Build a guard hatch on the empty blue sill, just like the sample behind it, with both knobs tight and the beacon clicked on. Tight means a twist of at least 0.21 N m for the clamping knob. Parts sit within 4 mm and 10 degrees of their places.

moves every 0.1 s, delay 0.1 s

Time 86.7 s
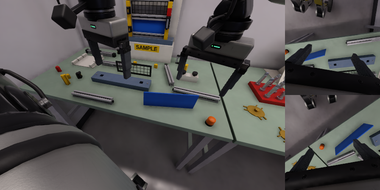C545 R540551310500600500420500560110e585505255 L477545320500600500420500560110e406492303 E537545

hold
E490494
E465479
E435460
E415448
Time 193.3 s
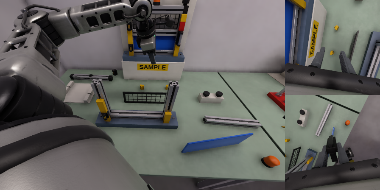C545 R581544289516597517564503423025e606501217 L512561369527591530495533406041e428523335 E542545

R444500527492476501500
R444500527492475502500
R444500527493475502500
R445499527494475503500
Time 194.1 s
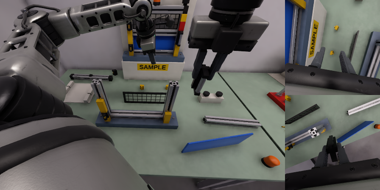C545 R533544311502600502599498486025e575502253 L512562369527591530495533406041e428523335 E542545

R475499512498489502500
R490500506499495501500
R498499502
hold
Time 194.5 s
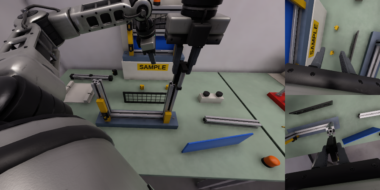C545 R526543315500600500600500497025e567503257 L512561369527591530495533406041e428523335 E542545

hold
hold
R501507499500499500500
R501513499
R501513500
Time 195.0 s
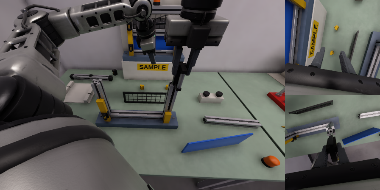C545 R526545314500600500600500498025e568503257 L512561369527591530495533406041e428523335 E542545

R500509500
R500508500
R500507500
R500505500
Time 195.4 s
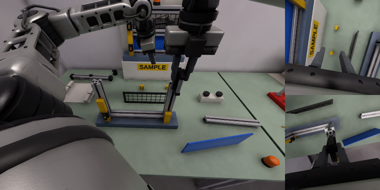C545 R526550315500600500600500498025e569506258 L512561369527591530495533406041e428523335 E542545

hold
hold
hold
R500509500499500500509
R500518500
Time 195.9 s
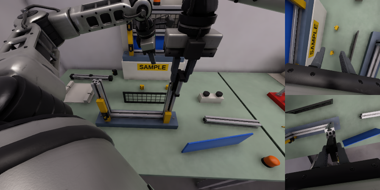C545 R526551314500600500600500498025e569506258 L512561369527591530495533406041e428523335 E542545

R500522500
R500520500502500500500
R500517500506500500500
R500513501511500500500
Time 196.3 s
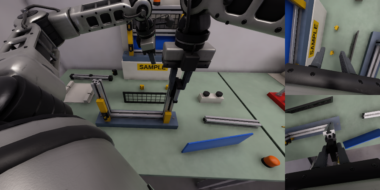C545 R526559314500600500600500498026e571510258 L512561369527591530495533406041e428523335 E542545

R501511501514500500500
R501513501513499500509
R500523501508499500500
R500533500503500500500e505510500
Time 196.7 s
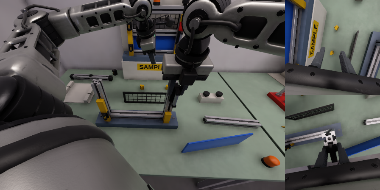C545 R526566315500598519600500498026e579512255 L512561369527591530495533406041e428523335 E542545

R500537500
R500535500
R499526499
R500516499
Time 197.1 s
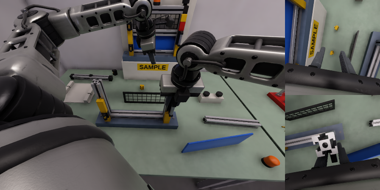C545 R526580315500598521600500498026e579517256 L512561369527591530495533406041e428523335 E542545

R500508500
hold
hold
R500501500500500500511 L500500500500500500513
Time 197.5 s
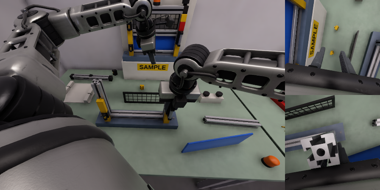C545 R526584315500598521600500498026e579519257 L512562369527591530495533406041e428523335 E542545

hold
hold
hold
R500498498 L497500501500498500500
R501488493 L483498504497489498500
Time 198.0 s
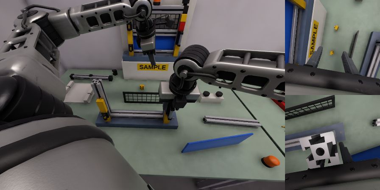C545 R526584315500598521600500498037e579519257 L512561369527591530495533406054e428523335 E542545

R504477486500501500500 L467496507494479496500
R518471480501505500500 L455494509492471494500
R534470477501510500500 L450494510492466494500
R545472476501513500500 L450495514492465494500
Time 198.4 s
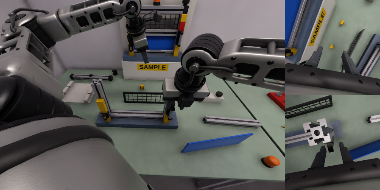C545 R532574308501598522600500493037e588512249 L497560372523592531530523407054e418526329 E542545

R549473475502514499500 L451496520492464494500
R550475475502515499500 L454497527493464494500
R552478474502515499500 L458499532494464494500
R554483474502515500500 L461500537495464494500
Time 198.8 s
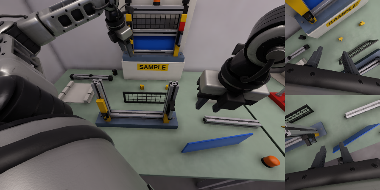C545 R552563298507597524596500472037e602507231 L476558382516594530575509434054e412528325 E542545

R555488473502515500500 L461500539496464494500
R555493473502515500500 L461500539497464495500
R555497472502514499500e517504450 L462501538497464495500
R555499472503514499500e513506450 L466505537498464494500e511494508
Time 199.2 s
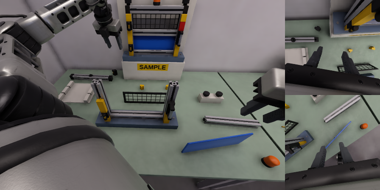C545 R576558286512596526588502452037e611508210 L459558398507595530599498483054e415527327 E542545

R555500473503514499500e511510451 L471512533499464494500
R556500473503514500500e507512453 L480523527500463494500
R555501473504514500500e503512455 L489536522501463495500
R555502473504514500500 L495545517502464495500
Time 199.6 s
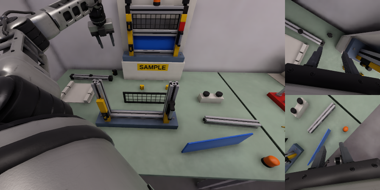C545 R600558274518594528576505435037e614513189 L448566411500595530592488537054e420526330 E542545

R555503473504514500500 L499550513502464494500
R555505472504514500500 L501553512502464494500
R554506473504514500500 L502552512503464494500
R549506476504512500500 L501548511504467494500
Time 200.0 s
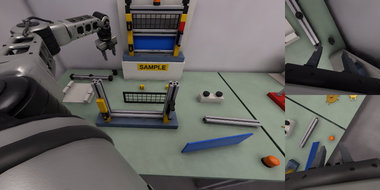C545 R621560264523593529563509423037e614518176 L447584417493595530563481575054e424529333 E542545

R540505480503510500500 L500540509503472495500
R524503487502506499500 L500524505502483497500
R511501495501503499500 L501510502501493499500
L500503501501498500500
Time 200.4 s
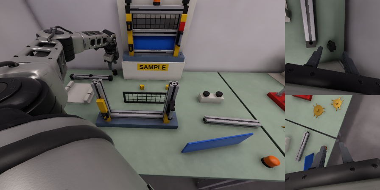C545 R638562255527591530551513415037e612522168 L447601420487595530527474593054e432535337 E542545

R500500500
hold
hold
R500500500 L499510502500496500500
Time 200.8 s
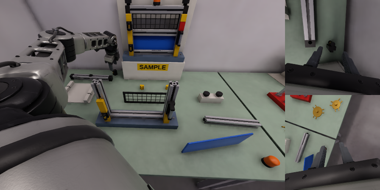C545 R638562255528591530550513414037e612522168 L447602421487594530526474593054e433535337 E542545

L498521505500493499500
L498528507500494499500
L497526508
L498518506
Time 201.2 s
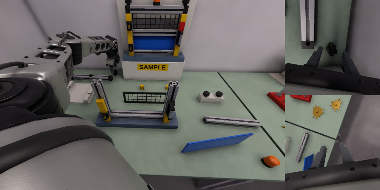C545 R638562255528591530550513414037e612522168 L446611423485595529519474595054e441541339 E542545

L499509503
hold
hold
hold
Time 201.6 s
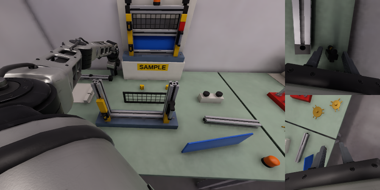C545 R638562255528591530550513414037e612522168 L446615424485595529519474595054e443543339 E542545

L500500500500500500460
L500500500500500500460
L500500500500500500460
L500500500500500500475
hold
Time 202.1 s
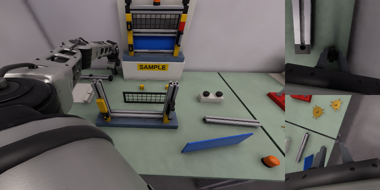C545 R638562255528591530550513414037e612522168 L446614424485595529519474595025e443542339 E542545

hold
L500492499
L500478499500501500500
L501465494499504499500
L504456485499508498500
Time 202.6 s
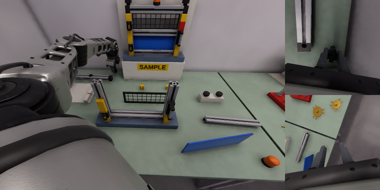C545 R638562255528591530550513414037e612522168 L446606423486595529521474594025e437538338 E542545

L506451479499512498500
L507447475499514498500
L508445474499515499500
L508445474499515499500
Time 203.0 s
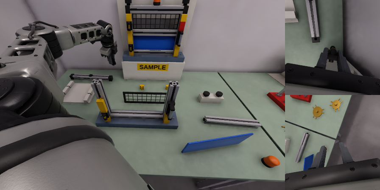C545 R638562255528591530550513414037e612522168 L449583413494595531538474589025e421530331 E542545

L511447473499515498500
L517450470499517498500
L526458467500518498500
L538471464500517498500
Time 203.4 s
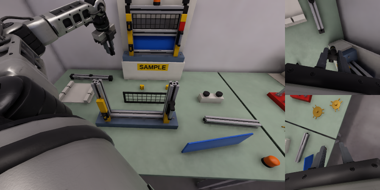C545 R638562255528591530550513414037e612522168 L456562400504595531558472577025e414528326 E542545

L546483463500517498500
L551493464501516498500
L553499464501516498500
L554501464502516498500e509495506
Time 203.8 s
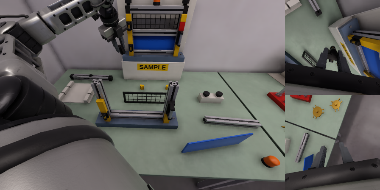C545 R638562255528591530550513414037e612522168 L477558384514594531574470560025e414528326 E542545

L554501466502515498500e514493509
L556503470502515498500e518493512
L555506476502515498500e523493514
L551508484503514498500
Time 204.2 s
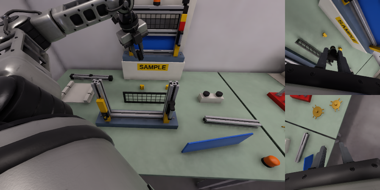C545 R638562255528591530550513414037e612522168 L501559372523593530584466541025e422524331 E542545

L540508491503510498500
L523505496501506499500
L509501499
hold
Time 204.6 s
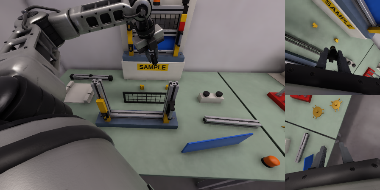C545 R638562255528591530550513414037e612522168 L512561369527592530588464532025e428524335 E542545

hold
hold
B500500506
B500500519
L499501501 B500500534
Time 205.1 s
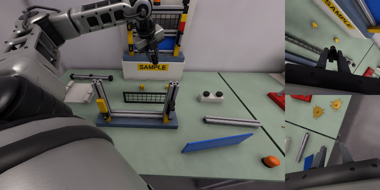C545 R638562255528591530550513414037e612522168 L512561369527592530588464532025e428524335 E542545

R499500502 L498501501 B500500547
B500500558
L499499500 B500500567
B500500571
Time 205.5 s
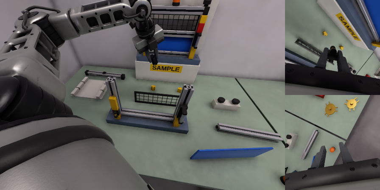C545 R638562255528591530550513415037e612522168 L512562369527592530588464532025e428524335 E542545

L499500500 B500500572
B500500569
L500500500 B500500564
B500500555
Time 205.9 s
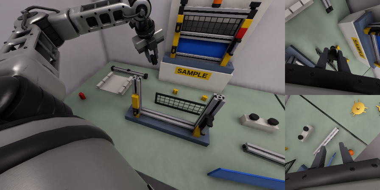C545 R638562255528591530550513414037e612522168 L512562369527592529588464532025e428524335 E542545

B500500542
L501500500 B500500528
R501500499 B500500513
R501500498 L502500499 B505500503
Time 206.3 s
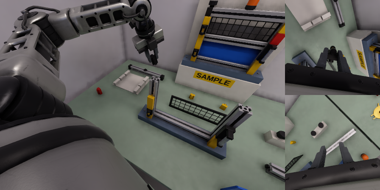C545 R638562255528591530550513414037e612522168 L512562369527592529588464532025e428524335 E542545

B513500499
B518500499
L501501502500500500500 B512500500
hold
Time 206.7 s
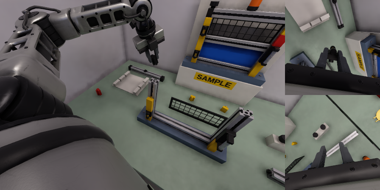C546 R638562255528591530550513414037e612522168 L512562369527592529588464532025e428524335 E542545

hold
hold
hold
hold
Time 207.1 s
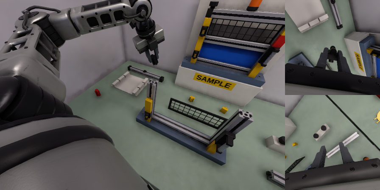C545 R638562255528591530550513414037e612522168 L512562369527591530588464532025e428524335 E542545

hold
E494500
E473500
E443500
